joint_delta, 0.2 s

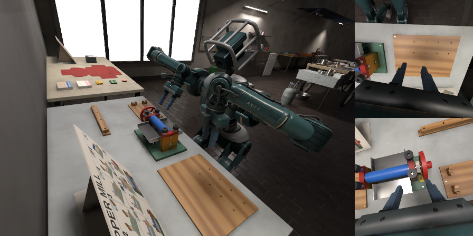R joints 122 38 -93 137 -90 88 -82, 356 -105 147, 50 0 -87, 0 -100 0, 60. L joints 112 59 -85 111 110 -109 -137, 387 265 173, -1 0 -100, 20 98 0, 38. Torso joints 269. Base. Camera 790 593 522, -53 -70 -48, -82 56 11

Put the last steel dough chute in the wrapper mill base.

R509623499528508508405500 B500500500
